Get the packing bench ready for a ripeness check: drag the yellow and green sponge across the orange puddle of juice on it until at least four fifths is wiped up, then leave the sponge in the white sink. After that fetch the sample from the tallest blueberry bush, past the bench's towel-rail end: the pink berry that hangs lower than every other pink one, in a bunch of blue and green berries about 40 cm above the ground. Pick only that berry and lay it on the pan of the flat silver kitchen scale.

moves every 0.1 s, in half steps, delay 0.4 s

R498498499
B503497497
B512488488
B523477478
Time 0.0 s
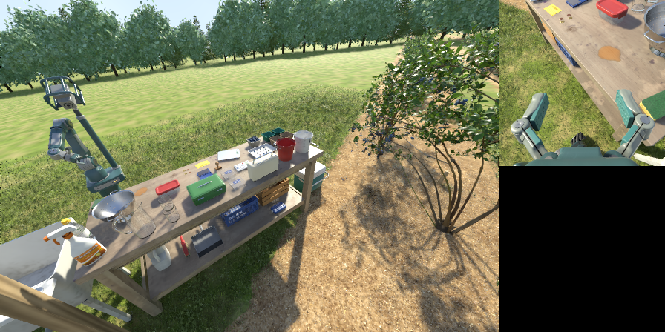C535 R175647516590542506502509400070

B533467470
B537461466
B536462465
B531467468
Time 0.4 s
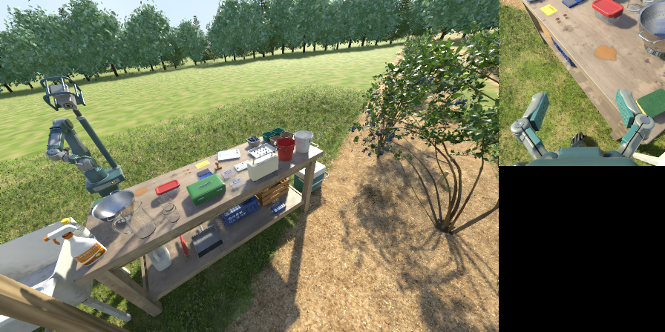C535 R174647510590543504500509400070

B524477476
B513489487
hold
hold
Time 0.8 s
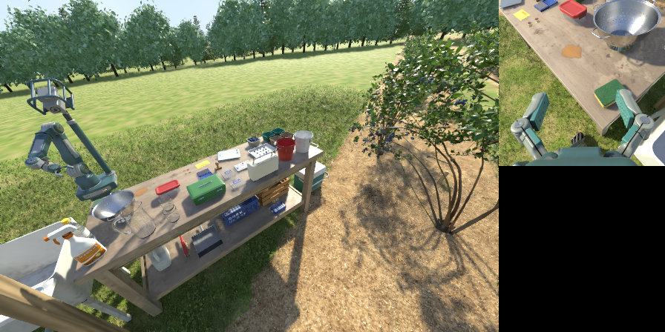C535 R163647479590542495490510401070

hold
hold
hold
hold
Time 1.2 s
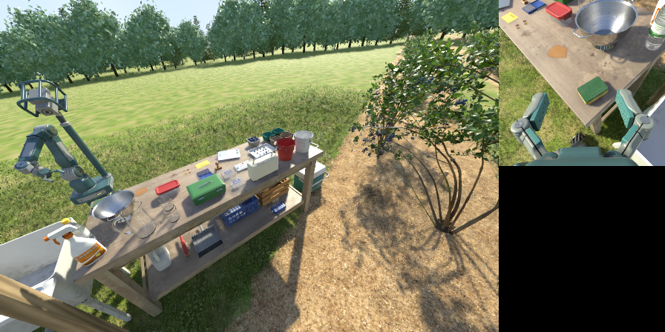C535 R160647470590542492487510401070

hold
hold
hold
hold
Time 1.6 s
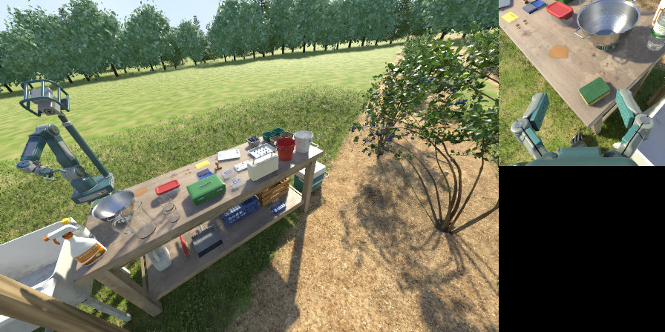C535 R161647471590542492486509401070

hold
R503498497500502500500
R509500490501506498500
R518500482501508498500
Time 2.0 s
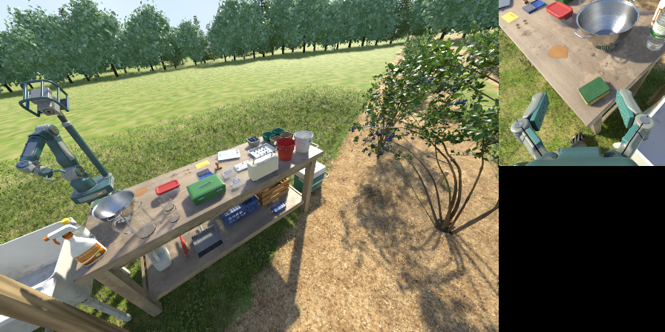C535 R161647471590542492486509401070

R526502476501512498500
R531506473503516497500
R536508471503520497500
R541512466504524499500
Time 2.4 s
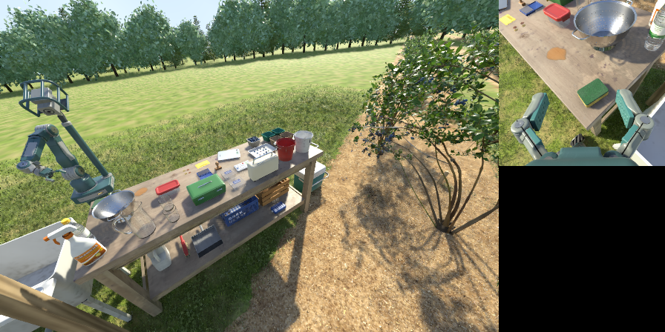C535 R162647469590542489484510402070

R543518467506526500500
R544524469508528502500
R545530474511532505500
R545538480513534506500
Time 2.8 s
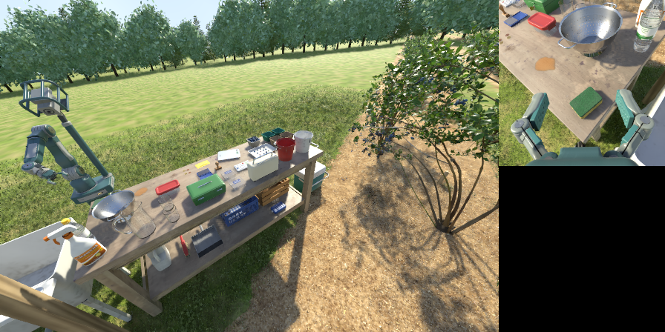C535 R170650463589541478471512405070

R541546487514532508500
R535552495515532513500
R530556505514534517500
R525560515515532519500
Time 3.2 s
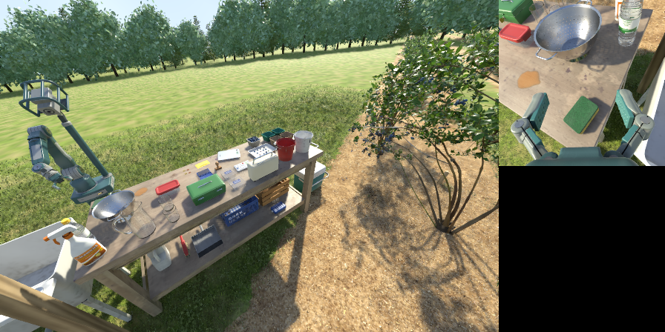C535 R181656456581545463451518415070

R518560524515530521500
R510558530514526523500
R504556537512524524500
R499550539512522524500
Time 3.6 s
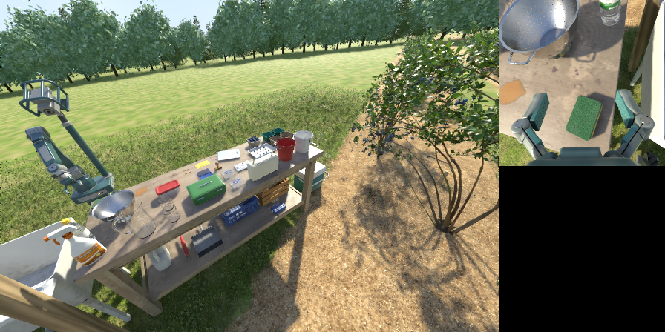C535 R189669456565558450430520432070

R495542538510520522500
R491536537509516519500
R491528533506512516500
R490522526504510514500
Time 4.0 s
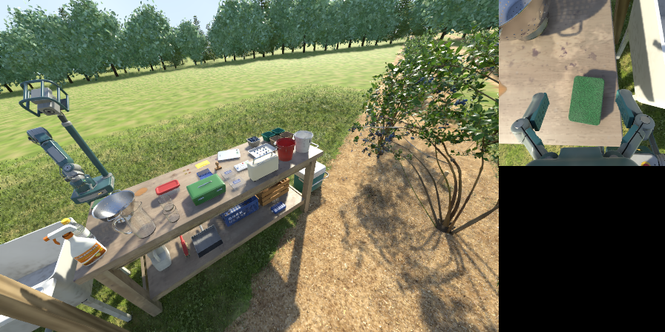C535 R192682463543572446415512449070

R493512519504506509500
R495504509503504505500
hold
hold
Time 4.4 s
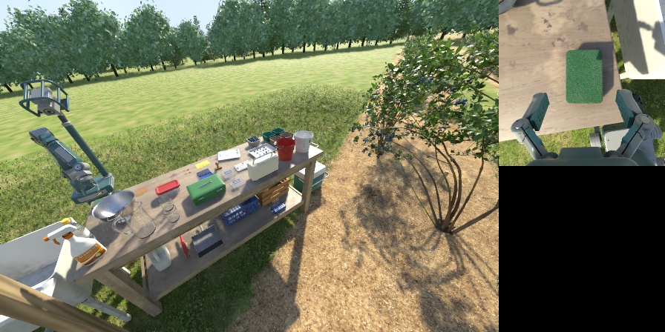C535 R191690471526580446408503460070

hold
hold
hold
R494496500
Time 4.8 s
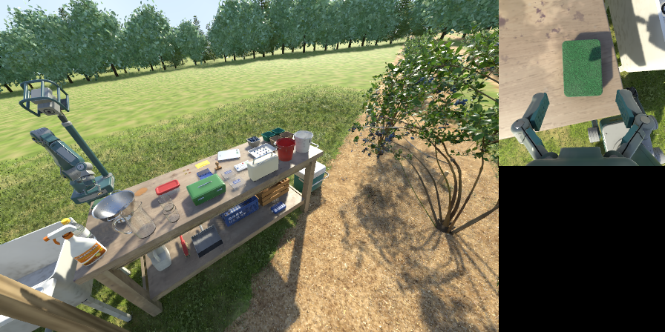C535 R190692473521582447407500462070

R494494500
hold
hold
hold
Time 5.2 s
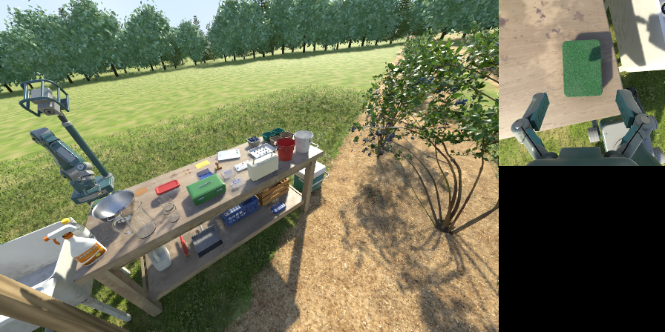C535 R190691473521582447407500462070

R499508496
R503520488
R508538479
R512550474
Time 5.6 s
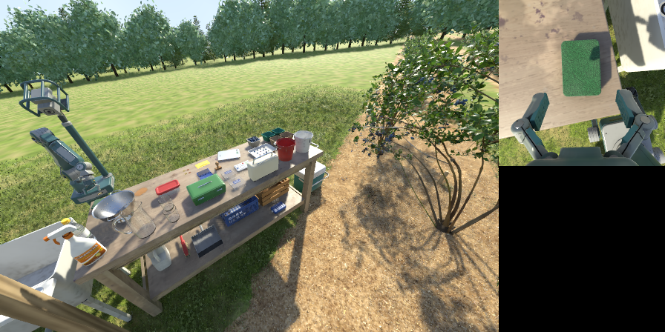C535 R190691473522582447407500462070

R512554472
R509550476
R506544481
R504536487
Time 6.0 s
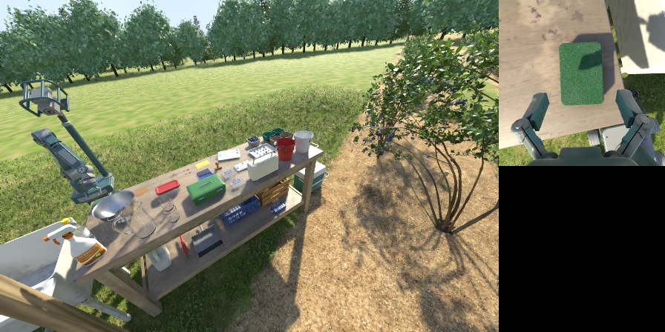C535 R191698469521582447407500462070

R501524490
R500512494
R499502498
hold
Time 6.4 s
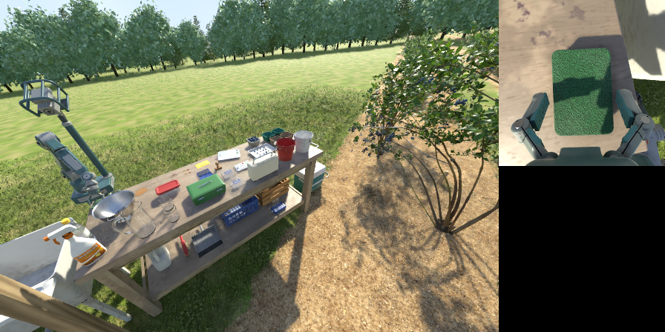C535 R194709464521582447407500462070

hold
R498498501498498499476
hold
R498496501500500500500
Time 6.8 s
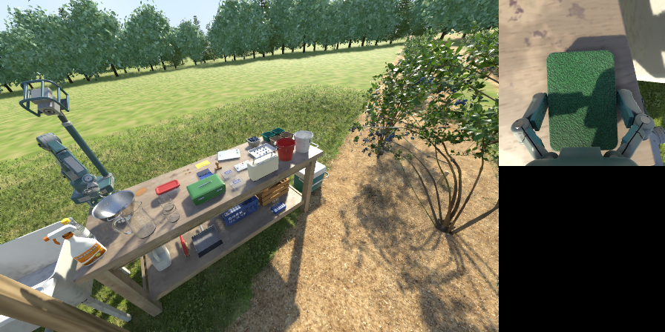C535 R194712463521582447407500462070

hold
R498500499500500500494
hold
hold
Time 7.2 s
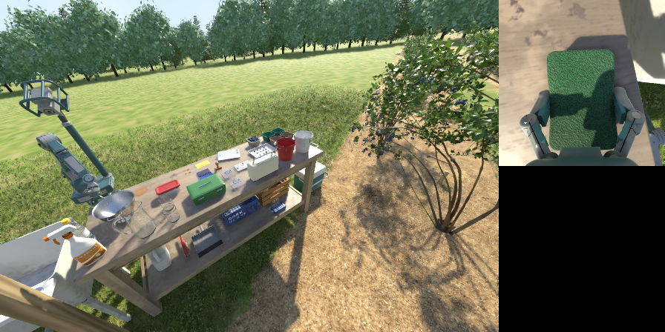C535 R194712463522582447408500462054

hold
hold
hold
R499492502
